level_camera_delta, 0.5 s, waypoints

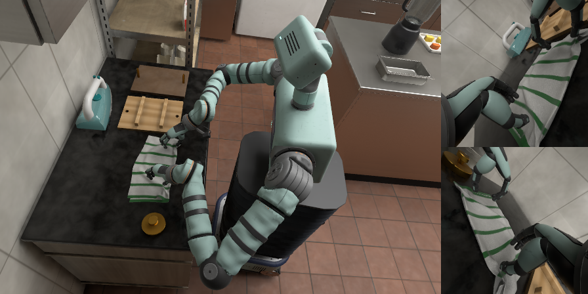R -86 884 674, -18 98 -2, -91 -18 -36, 36, tips 13 15 104, 18 64 105, 3 63 105. L -116 884 512, -19 98 4, 88 19 -44, 37, tips 13 -15 104, 17 -64 106, 4 -64 105. Base. Camera 935, 10 79 61, 99 -12 0

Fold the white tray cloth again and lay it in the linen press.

R493497464506440491499t500499500i500500500m500500500 L466496538493560491500t500500500i500500500m500500500 B500500500
